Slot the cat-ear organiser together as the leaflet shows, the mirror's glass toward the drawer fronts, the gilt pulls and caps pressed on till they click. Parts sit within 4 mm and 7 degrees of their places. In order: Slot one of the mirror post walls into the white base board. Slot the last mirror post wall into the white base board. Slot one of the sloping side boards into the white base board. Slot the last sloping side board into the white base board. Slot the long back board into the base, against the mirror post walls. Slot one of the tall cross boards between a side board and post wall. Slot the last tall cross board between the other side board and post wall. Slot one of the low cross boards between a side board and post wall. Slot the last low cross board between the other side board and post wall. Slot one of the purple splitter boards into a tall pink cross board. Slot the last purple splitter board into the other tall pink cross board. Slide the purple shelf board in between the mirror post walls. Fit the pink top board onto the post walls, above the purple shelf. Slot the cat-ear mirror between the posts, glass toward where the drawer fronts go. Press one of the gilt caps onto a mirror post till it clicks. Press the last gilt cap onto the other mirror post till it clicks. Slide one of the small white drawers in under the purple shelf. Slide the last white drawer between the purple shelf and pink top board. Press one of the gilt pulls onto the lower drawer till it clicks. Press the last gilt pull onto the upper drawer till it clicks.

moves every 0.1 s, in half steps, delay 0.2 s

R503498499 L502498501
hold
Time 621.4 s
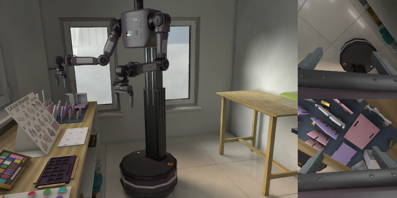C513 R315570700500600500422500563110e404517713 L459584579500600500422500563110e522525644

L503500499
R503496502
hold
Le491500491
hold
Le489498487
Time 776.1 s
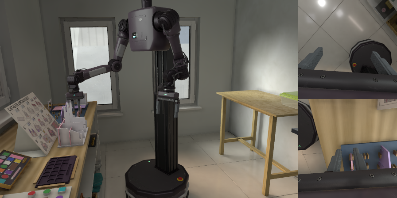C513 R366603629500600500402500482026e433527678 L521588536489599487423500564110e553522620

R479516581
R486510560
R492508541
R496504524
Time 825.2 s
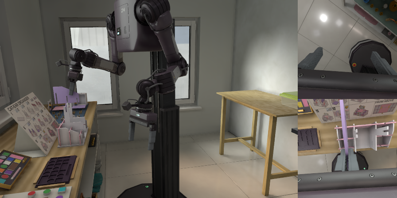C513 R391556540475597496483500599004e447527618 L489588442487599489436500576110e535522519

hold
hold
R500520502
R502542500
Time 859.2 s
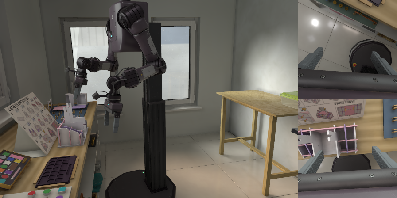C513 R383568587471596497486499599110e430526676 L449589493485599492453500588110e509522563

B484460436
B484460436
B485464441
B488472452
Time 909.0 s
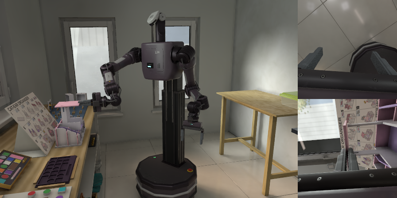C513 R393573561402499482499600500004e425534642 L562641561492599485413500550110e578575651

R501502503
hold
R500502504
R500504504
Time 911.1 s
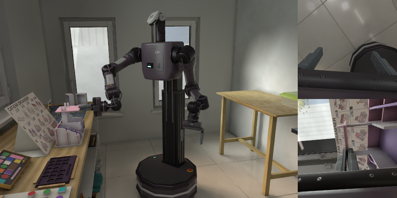C513 R393581561402500482501600499004e428535640 L562641561492599485413500550110e578575651

R503508503
R501508503
R501510503
R503510503
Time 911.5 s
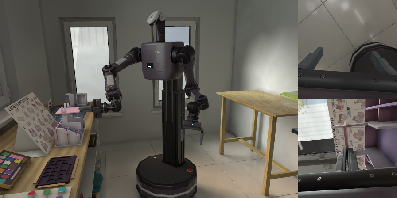C513 R393584561402500482500600500004e429536639 L562641561492599485413500550110e578575651

R503510503
R501510503
R501510503
R501508503
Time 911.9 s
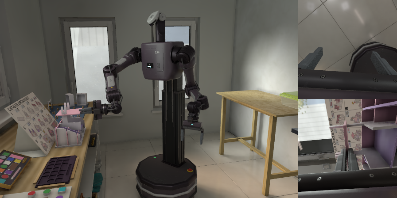C513 R393586561402500482500600500004e430537638 L561641561492599485413500550110e578575651

R501508503
R503510503
R503510503
R501510503
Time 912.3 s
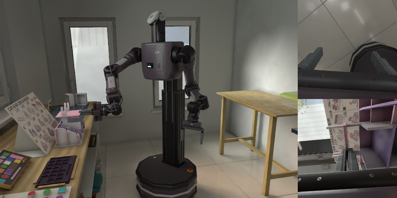C513 R393589561402500482500600500004e431537637 L562641561492599485413500550110e578575651

R501510503
R503510503
R502510505
R501510503
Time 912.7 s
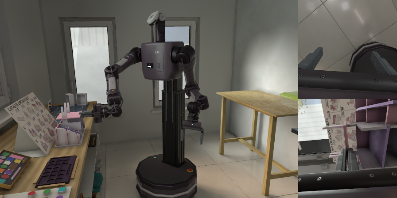C513 R393591561402500482500600500004e433538637 L562641561492599485413500550110e578575651

R501508503
R503508503
R501510503
R501510503
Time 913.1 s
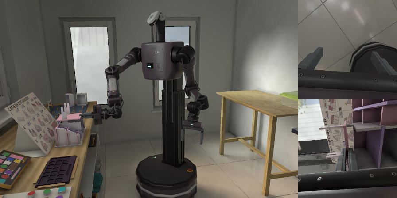C513 R393594561402500482500600500004e434539636 L562641561492599485413500550110e578575651

R503510503
R503510503
R503508503
R503504503
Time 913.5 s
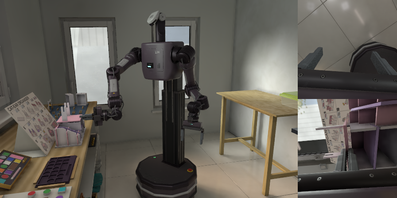C513 R393596561402500482500600500004e436540635 L562641561492599485413500550110e578575651

R501504503
R501504503
hold
hold
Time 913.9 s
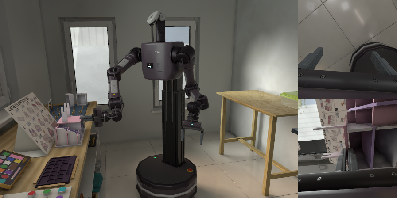C513 R393598561402500482500600500004e437541635 L562641561492599485413500550110e578575651

R503498503500500500514
hold
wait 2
R501498503
hold
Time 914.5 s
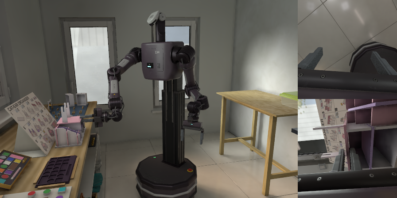C513 R393598561402500482500600500018e437541635 L562641561492599485413500550110e578575651

hold
R511498505
R527496509
R537486511
R537470511
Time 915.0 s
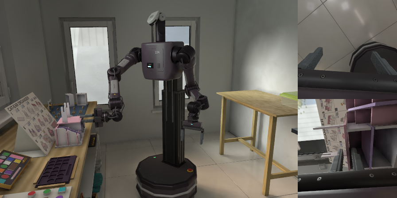C513 R394598561402500482500600500018e437541635 L562641561492599485413500550110e578575651

R529464508
R517466505
R508478506
hold
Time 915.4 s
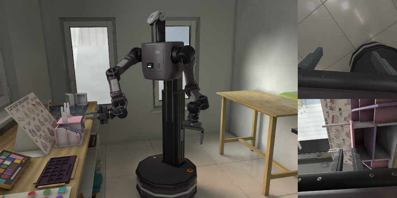C513 R402592562402501482501600500018e434542638 L562641562492599485413500550110e578575651

hold
hold
hold
R499492502 L499492502e499496497
R499482502e501482498 L499482502e499484497
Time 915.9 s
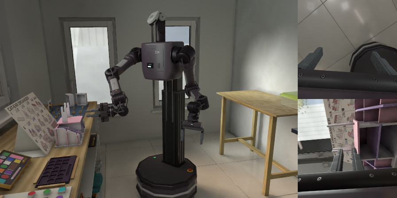C513 R402590563402500482500600500018e433542639 L562641561492599485413500550110e578575651

R501468503e501468498 L501468503e501470498
R500456504e500460500 L500458504e496462498
R500448504e497456501 L500448504e486464496
R501450503e497456501 L499448502e485466494
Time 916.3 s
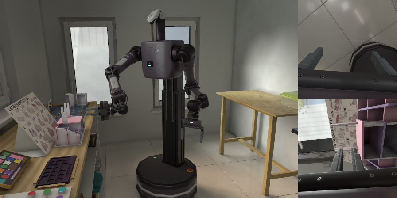C513 R402585562402500482500600500018e433536639 L562636561492599485413500550110e578569651

R499454502e501458498 L500454500e493464495
R499458502e503460497 L500458500e500462496
R501458503e503460499 L499460502e499462497
R500462504e503460497 L499462502e503460497
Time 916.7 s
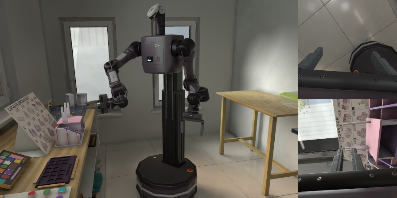C513 R402575563402500482500600500018e432527639 L562626562492599485413500550110e576561650

R500460504e503458499 L499460502e502460496
R501458503e501458498 L501456503e499460497
R499456502e501458498 L501456503e499460497
R498458504e503460497 L501460503e501462498
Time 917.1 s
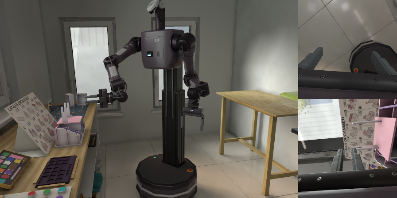C513 R403566563402500482500600500018e432518639 L561617562492599485413500550110e576552650

R500460504e503460497 L499462502e502462496
R501466503e506460496 L499466502e507458499
R501476503e509466493 L499476502e517460501
Re507482494 L501488503e513478499
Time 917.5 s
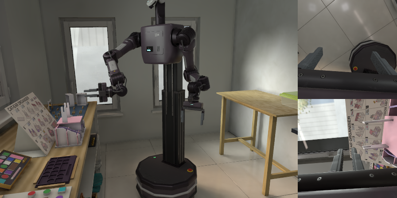C513 R402557563402500482500600500018e432509639 L561608561492599485413500550110e576543650

hold
hold
hold
hold
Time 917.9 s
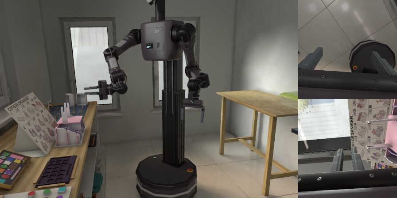C513 R403556562402500482500600500018e433507639 L562606562492599485413500550110e578540651

hold
B499496501
B497489502
B494481503
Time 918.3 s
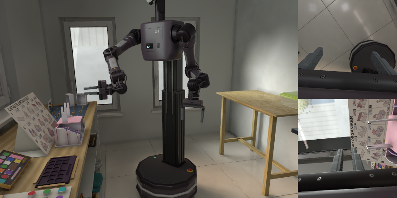C513 R403555562402500482500600500018e433507639 L562606562492599485413500550110e578540651

B491474505
B489467506
B487461508
B486455509
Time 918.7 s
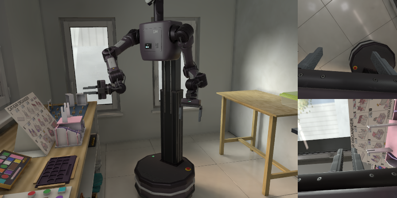C513 R399555569402500481500600500018e426507648 L558606570492599485413500549110e572539662

B484450510
B483445510
B482441511
B480437512
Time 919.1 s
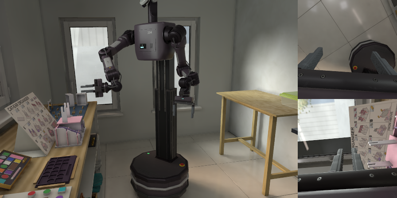C513 R390555583402500478500600500018e415507664 L549606589492599485411500546110e560540682

B479435513
B479434513
B479433513
B479433513
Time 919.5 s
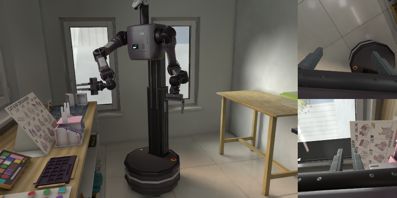C513 R377555603403500474500600500018e399507684 L536606615493599485410500543110e543540708

B480434513
B481436512
B481439512
B482444511
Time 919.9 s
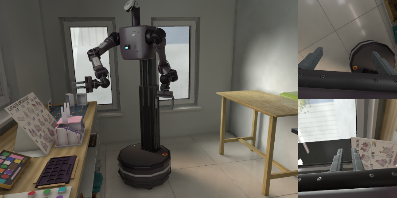C513 R363555623404500470500600500018e382507704 L521606640493599484408500539110e525540734

B483448510
B485452509
B487458508
B489464507
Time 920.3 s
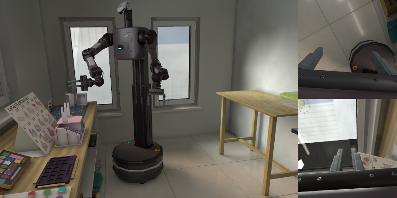C513 R350555639406500467500600500018e368507720 L508606662494599484407500536110e509540754

B490471506
B493478504
B495486503
B498494501
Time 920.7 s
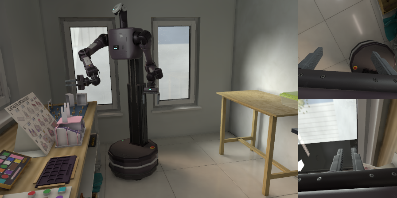C513 R342556648406501465501600500018e359507729 L499606674494599484406500534110e500540766

hold
hold
hold
hold
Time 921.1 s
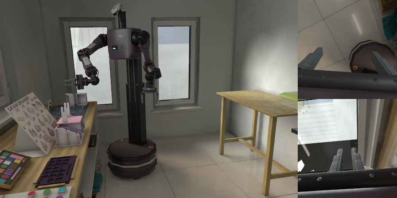C513 R341555650406500465500600500018e358507730 L498606676494599484406500534110e499540767

hold
hold
hold
hold
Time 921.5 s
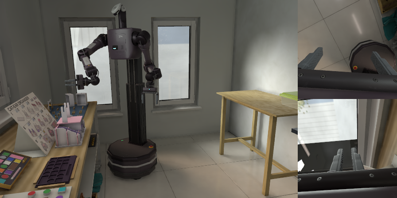C513 R341555650406500465500600500018e358507730 L498606676494599484406500534110e499540767

R486504517488514497500
R468512534474528493503
R458518546465536491500
R453520550459540490500
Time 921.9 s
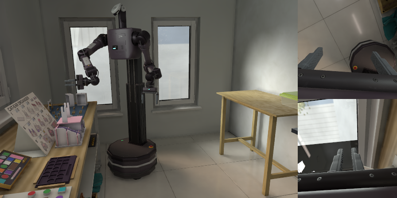C513 R339556652404500472502600493018e359509731 L498606676494599484406500534110e499540767

R452524552457544489500
R453526553457544489500
R456526553457544489500
R456526553457544489503
